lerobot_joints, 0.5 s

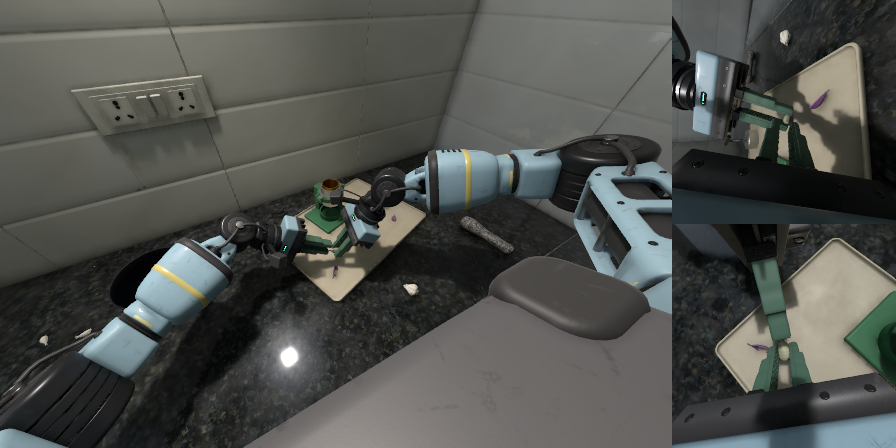R joints 112 58 -107 106 -78 46 -38, 498 -213 50, 14 50 -86, 97 -23 3, 16. L joints 81 0 -67 60 -73 57 -154, 507 -180 66, -21 -86 -46, 4 47 -88, 13. Torso joints 440. Base. Head -27 45. Camera 167 -37 514, 63 -32 -71, -46 -89 0
{"right_j1.pos": 111.5, "right_j2.pos": 57.8, "right_j3.pos": -106.9, "right_j4.pos": 106.0, "right_j5.pos": -77.9, "right_j6.pos": 45.8, "right_j7.pos": -37.7, "right_grip.pos": 14, "left_j1.pos": 81.4, "left_j2.pos": 0.5, "left_j3.pos": -66.6, "left_j4.pos": 59.9, "left_j5.pos": -72.9, "left_j6.pos": 57.4, "left_j7.pos": -154.1, "left_grip.pos": 12, "t1.pos": 440.0, "forward.pos": 0.0, "left.pos": 0.0, "turn_left.pos": 0.0, "pan.pos": -27.1, "tilt.pos": 45.0}

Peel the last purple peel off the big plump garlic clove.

{"right_j1.pos": 111.5, "right_j2.pos": 57.7, "right_j3.pos": -107.0, "right_j4.pos": 105.9, "right_j5.pos": -78.0, "right_j6.pos": 45.8, "right_j7.pos": -37.7, "right_grip.pos": 0, "left_j1.pos": 81.7, "left_j2.pos": 1.6, "left_j3.pos": -66.4, "left_j4.pos": 61.3, "left_j5.pos": -72.7, "left_j6.pos": 57.8, "left_j7.pos": -153.5, "left_grip.pos": 12, "t1.pos": 440.0, "forward.pos": 0.0, "left.pos": 0.0, "turn_left.pos": 0.0, "pan.pos": -27.1, "tilt.pos": 45.0}
